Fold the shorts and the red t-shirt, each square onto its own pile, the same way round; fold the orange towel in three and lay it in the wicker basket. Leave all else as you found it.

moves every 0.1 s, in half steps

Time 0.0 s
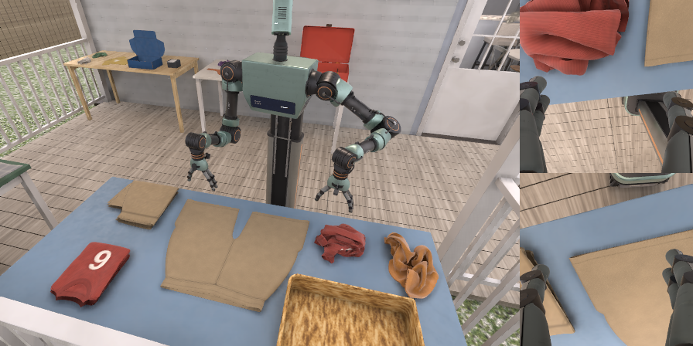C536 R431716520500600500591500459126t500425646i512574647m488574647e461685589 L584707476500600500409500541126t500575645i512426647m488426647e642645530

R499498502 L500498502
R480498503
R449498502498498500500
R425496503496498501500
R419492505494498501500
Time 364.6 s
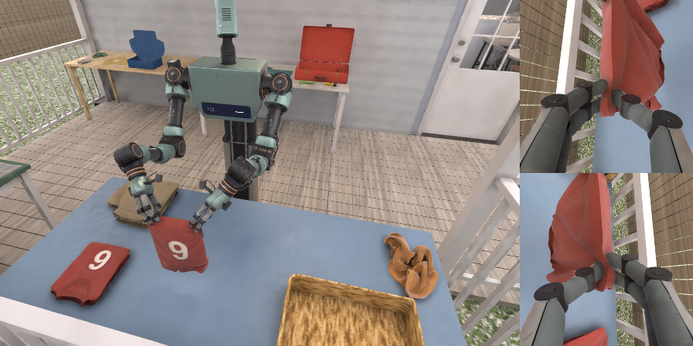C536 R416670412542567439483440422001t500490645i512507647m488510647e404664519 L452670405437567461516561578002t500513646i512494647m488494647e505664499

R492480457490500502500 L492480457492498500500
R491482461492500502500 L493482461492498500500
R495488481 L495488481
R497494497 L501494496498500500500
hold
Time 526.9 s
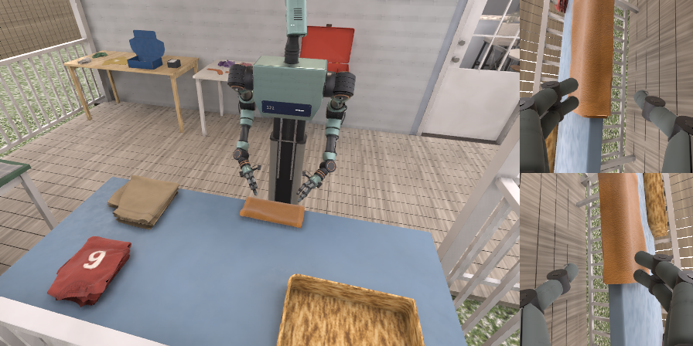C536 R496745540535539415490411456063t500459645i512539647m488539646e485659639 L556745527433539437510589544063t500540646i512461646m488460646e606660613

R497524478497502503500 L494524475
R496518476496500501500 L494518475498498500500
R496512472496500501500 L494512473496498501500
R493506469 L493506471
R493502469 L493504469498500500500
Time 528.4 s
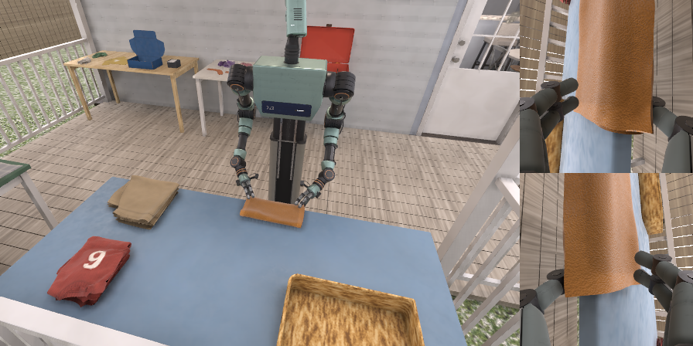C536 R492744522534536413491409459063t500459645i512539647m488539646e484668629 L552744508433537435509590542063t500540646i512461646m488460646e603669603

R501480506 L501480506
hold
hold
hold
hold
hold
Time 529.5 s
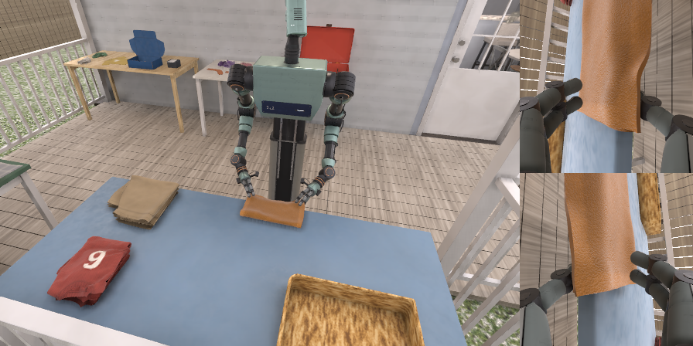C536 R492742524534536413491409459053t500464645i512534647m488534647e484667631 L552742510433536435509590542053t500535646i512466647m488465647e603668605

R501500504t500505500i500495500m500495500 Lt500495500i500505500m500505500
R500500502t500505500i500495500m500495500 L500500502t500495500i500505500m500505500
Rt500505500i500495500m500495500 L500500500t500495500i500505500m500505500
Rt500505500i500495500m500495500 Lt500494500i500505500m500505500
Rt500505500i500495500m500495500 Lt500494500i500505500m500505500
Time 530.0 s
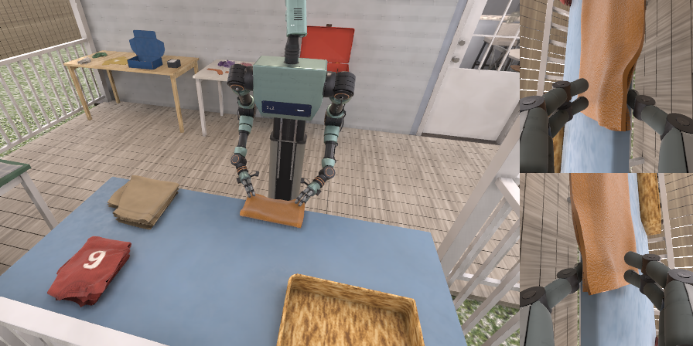C536 R493742525534536413491409459039t500471645i512527647m488527647e484666632 L552743511433537435509590542038t500528646i512473647m488473647e603667606

Rt500505500i500495500m500495500 L500500498t500494500i500505500m500505500
Rt500505500i500495500m500495500 Lt500494500i500505500m500505500
Rt500505500i500495500m500495500 Lt500494500i500505500m500505500
Rt500505500i500495500m500495500 Lt500494500i500505500m500505500
Rt500505500i500495500m500495500 Lt500494500i500505500m500505500
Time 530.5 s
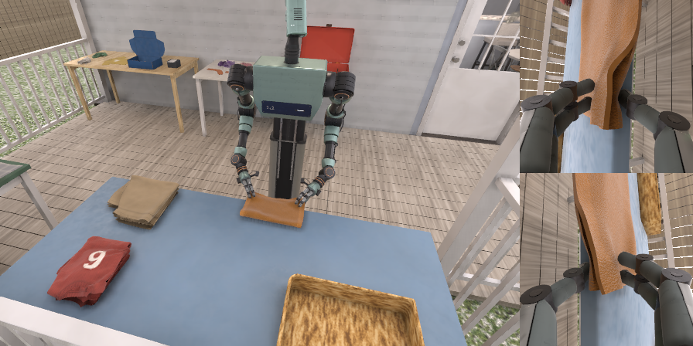C536 R493742525534536413491409459025t500478646i512520647m488520647e484666632 L552743511433536435509590542023t500519646i512480647m488479647e603668605

Rt500505500i500495500m500495500 Lt500494500i500505500m500505500
Rt500505500i500495500m500495500 Lt500494500i500505500m500505500
R500500500t500506500i500495500m500495500 Lt500494500i500505500m500505500
Rt500506500i500494500m500494500 Lt500493499i500505500m500505500
Rt500507499i500494499m500494499 Lt500493499i500506500m500505500
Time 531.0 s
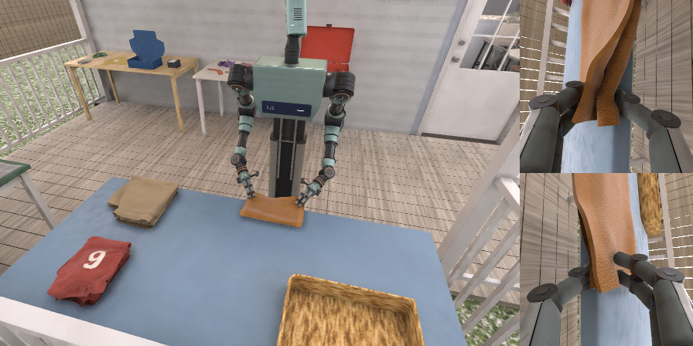C536 R493743525534536413491409459015t500483647i512516648m488515647e484666632 L552743511433536435509591542010t500513646i512485647m488486647e603668605

Rt500508499i500493499m500494499 Lt500493499i500506500m500506500
Rt500503499i500492499m500493500 Lt500498499i500507499m500506499
Ri500492499 Li500508499m500507499
Ri500492499m500493499 Li500503498m500508499
Ri500492499m500491499
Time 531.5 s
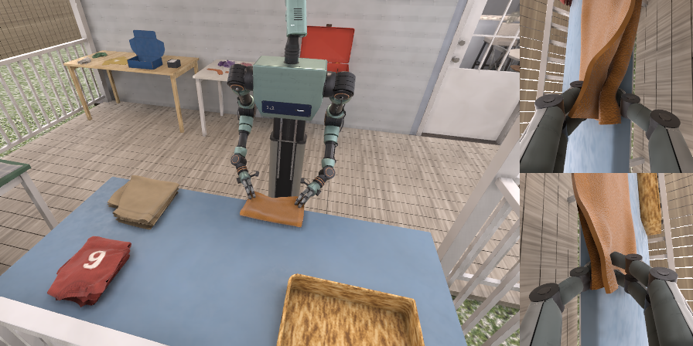C536 R493743525534536413491409459010t500483647i512511648m488510648e484666632 L552743511433536435509591542008t500514647i512489648m488490648e603668605

Ri500492498m500491498 Lm500508499
Ri500491498 Lt500491496i500507498m500507497
Rt500511496i500492496m500492496 Lt500478489i500517493m500516492
Rt500524489i500482491m500482491 Lt500467480i500526487m500525485
Rt500535480i500474485m500473485 Lt500465477i500528485m500528483
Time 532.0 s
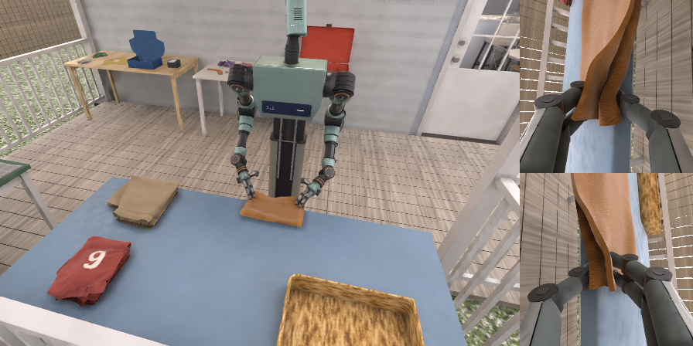C536 R493742525534536413491409459007t500483647i512507648m488507648e484666632 L552743510433536435509591541004t500512646i512490646m488492647e603668606

Rt500537477i500471483m500471482 Lm500527484
Rm500471483 Li500526486
L500500500500500500500
Rt500535478
R500486498504500499500 L500486498502500500500
R499462496506500499500 L499462496506500499500
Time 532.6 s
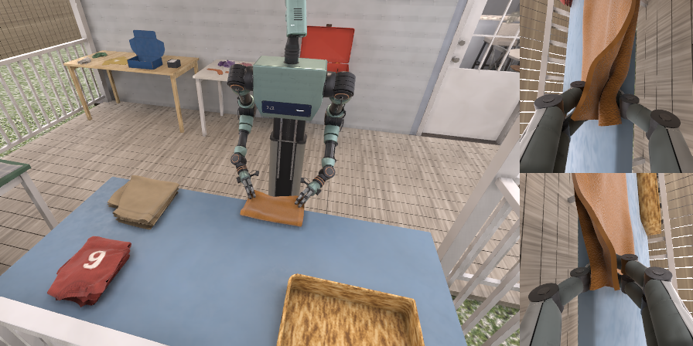C536 R493741525534537414491410458005t500485646i512506647m488507647e484666632 L552741510433537435509590542003t500512646i512490646m488493647e603667606

R499446494508500498500 L499444494508500498500
R498440490508500498500 L498440490510500498500
R497442486510500498500 L497442488510500498500
R496444484510500498500 L498444484508500498500
R496446482508500498500 L498446482508498500500m500526485
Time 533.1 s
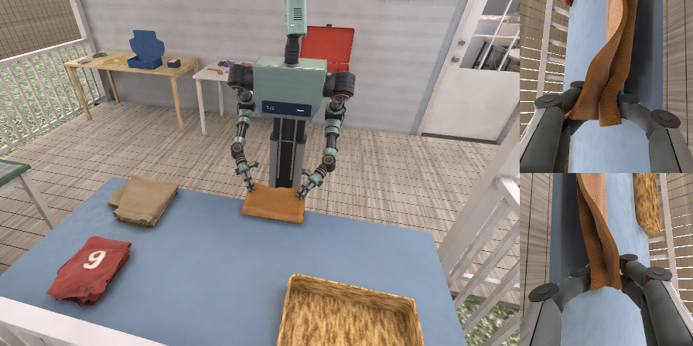C536 R492726522535543417490413451005t500485646i512506647m488507647e484661637 L552726508434543438511587549003t500512646i512490646m488493646e604662611

R497448480508500498500 L495450481508498500500
R497450478508502498500 L495450479508500498500
R494452477510502498500 L495452479510500498500
R494452475510500498500 L496452474510500498500
R495454470510500498500 L496454472510500498500
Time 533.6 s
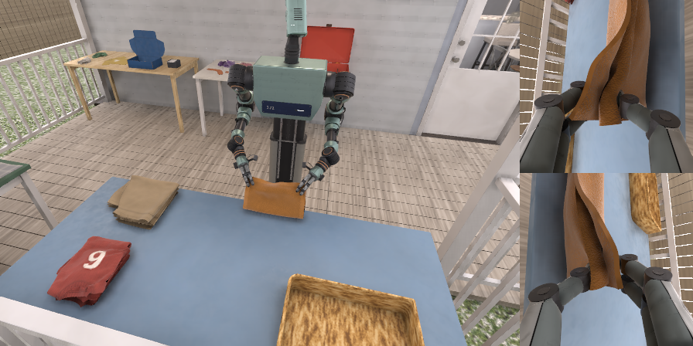C536 R491713516535549420488418444005t500485646i512506647m488506647e483661638 L551713502435549442513582555003t500512646i512490646m488493646e603662611

R495456468508500498500 L495456470508500498500
R495458468508500498500 L493456469508498498500
R493460469508500498500 L492458467508498498500
R492460465508500498500i500473484 L494460466508500498500
R491462463508500498500 L494462465508500498500
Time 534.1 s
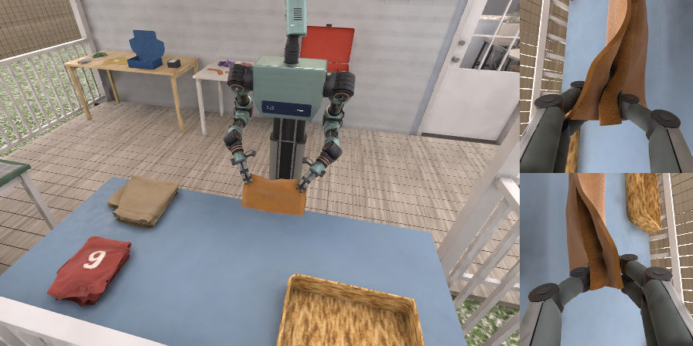C536 R489702507536554424487422439005t500485646i512506647m488506647e480667632 L549703494437554445514578561003t500512646i512490646m488493646e601668605

R493462461508500498500 L493464463508500500500
R492464459508500498500 L493464461506500501500
R492464457506500499500 L492466459506500499500
R492468457506500499500 L490466457506500499500
R491468455508500498500 L489468455508500498500
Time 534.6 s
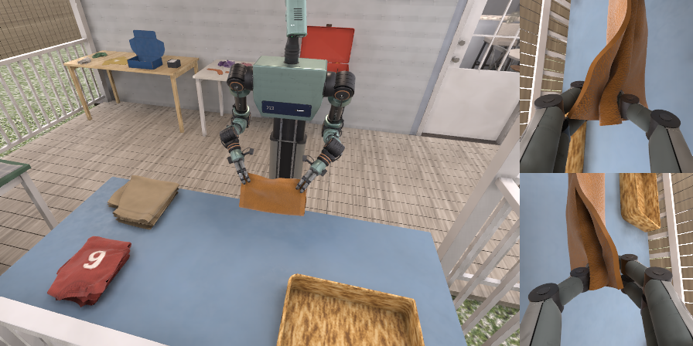C536 R487694496536558427486426434004t500485646i512506647m488506647e476676618 L547694483437558448514574566003t500512646i512490646m488493646e598678591

R491470453508500498500 L489470455508500498500
R491472453508500498500 L491472455508498498500
R490472451508500498500 L491472453506498499500
R490472451506500499500 L490472451506500499500
R490474449506500499500 L490474449506500499500
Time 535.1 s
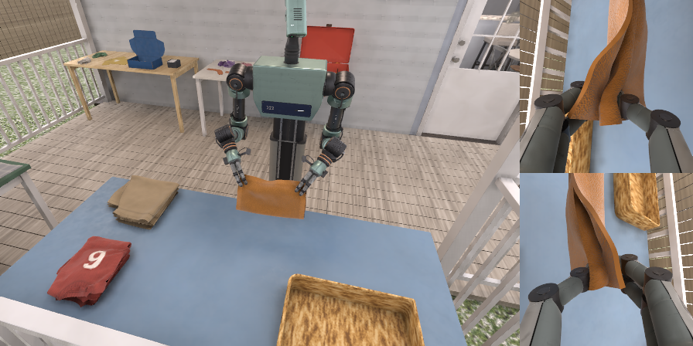C536 R484687483537562431485430430004t500485646i512506647m488506647e473684597 L544687470438562452515570570003t500512646i512491646m488493646e594684571

R490478447506500499500 L490476449506500499500
R487478446506500501500 L490478447506500499500
R487478446 L490480447
R489478445504502499500 L487480446504500499500
R489480445 L487482446504500499500
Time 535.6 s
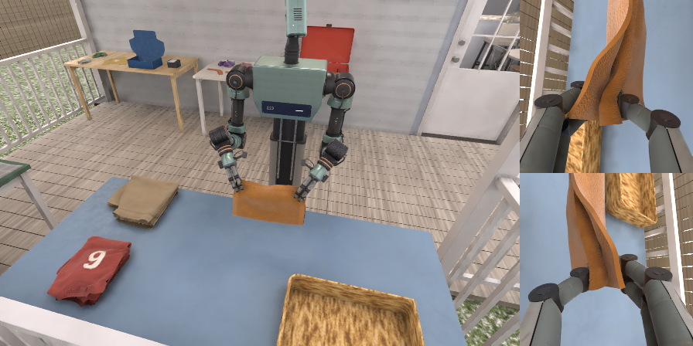C536 R481682470537564433485433427004t500485646i512506647m488506647e471686576 L541682457439564454516567573003t500512646i512491646m488493646e590686551

R487482444504500499500 L489482443504500499500
R486484440504500499500 L488484441504500499500
R487486437504500499500 L488484439504498499500
R488488439504500499500 L488488439504498499500
R485486438504500499500 L488486439
